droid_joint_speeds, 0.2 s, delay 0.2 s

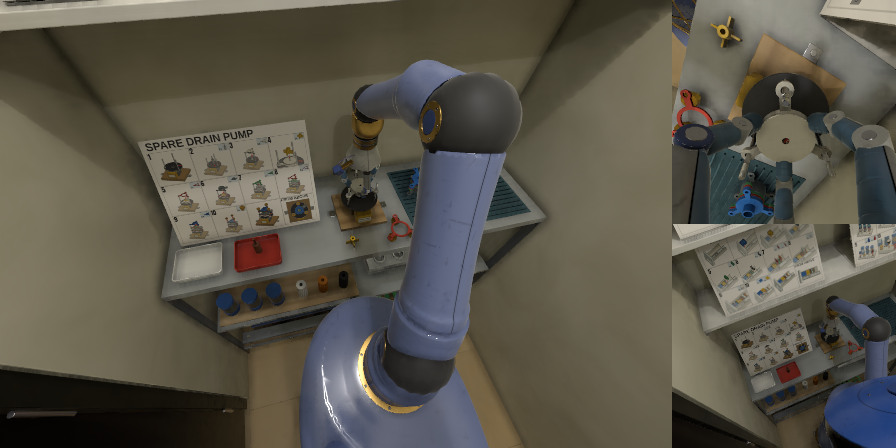R joints 19 25 20 98 -10 58 3, 524 -30 118, 0 0 -100, 100 2 0, 50, tips 0 -32 146, 28 17 146, -30 17 146. Torso joints 511. Base. Head -11 55. Camera 11 138 675, 57 -11 -82, -18 -98 0

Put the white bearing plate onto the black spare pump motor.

[-0.01, 0.04, -0.01, 0.03, -0.02, -0.07, 0.01, 0.75, 0.000, 0.000, 0.000, 0.000, 0.000, 0.000, 0.000, 0.000, 0.000, 0.000, 0.000, 0.000, 0.00, 0.00, 0.00]
